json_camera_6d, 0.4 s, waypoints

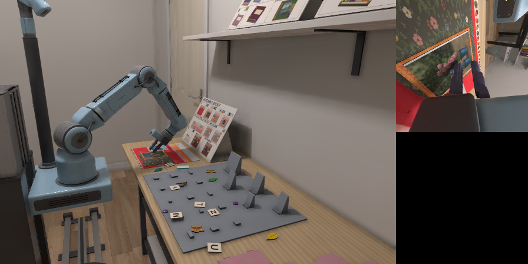R -232 95 1487, -66 75 -6, -65 -60 -46, 16. Base. Camera 541, 0 -96 -28
{"arm": {"position": [-0.232, 0.095, 1.487], "rotation": [0.381, 0.263, -0.886, -0.651, -0.604, -0.459], "gripper": 0.016}, "base": [0.000, 0.000, 0.000]}

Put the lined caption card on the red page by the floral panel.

{"arm": {"position": [-0.192, 0.082, 1.448], "rotation": [0.594, 0.345, -0.726, -0.625, -0.370, -0.687], "gripper": 0.040}, "base": [0.000, 0.000, 0.000]}
